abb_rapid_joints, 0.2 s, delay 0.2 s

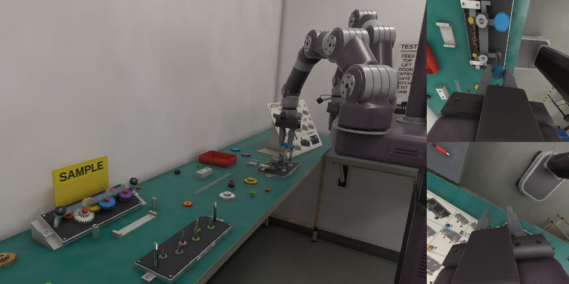R joints 59 20 30 109 0 22 79, 231 -473 177, 0 0 -100, -66 75 0, 37. L joints -51 49 24 63 0 44 -46, 372 -197 135, 0 0 -100, -99 11 0, 27. Torso joints 789. Base. Camera -14 1056 450, 50 -83 -24, -85 -52 4
T_ROB_R: MoveAbsJ [59.1,19.5,29.7,108.8,0.5,22.0,78.9], vmax, fine, tool0;
T_ROB_R: g_MoveTo 37.0;
T_ROB_L: MoveAbsJ [-51.0,49.0,24.0,63.0,0.1,44.1,-45.5], vmax, fine, tool0;
T_ROB_L: g_MoveTo 26.9;
Set_torso [789.3];
Set_base [0.0,0.0,0.0];

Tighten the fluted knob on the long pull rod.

T_ROB_L: MoveAbsJ [-51.0,48.8,24.1,63.3,0.2,43.5,-100.5], vmax, fine, tool0;
T_ROB_L: g_MoveTo 22.0;
Set_base [0.0,-0.1,0.0];
